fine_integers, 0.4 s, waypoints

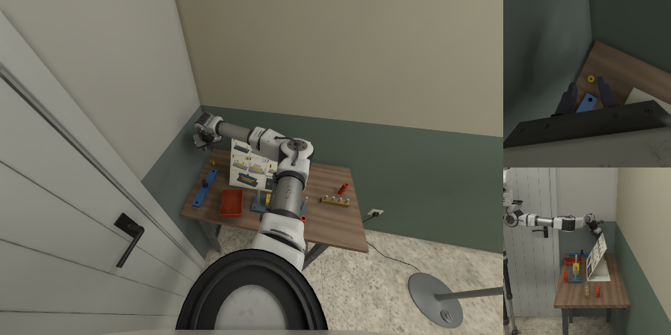R 883 215 139, 40 20 -89, 45 -89 1, 38. Base. Head 0 49. Camera 248 0 712, 66 0 -75, 0 -100 0
88330,21483,13909,-28828,-6864,-6852,3809,0,0,0,16,8509

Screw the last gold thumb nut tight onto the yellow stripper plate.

89680,21707,2457,-28400,-7676,-7147,3809,-2,2,0,20,8510
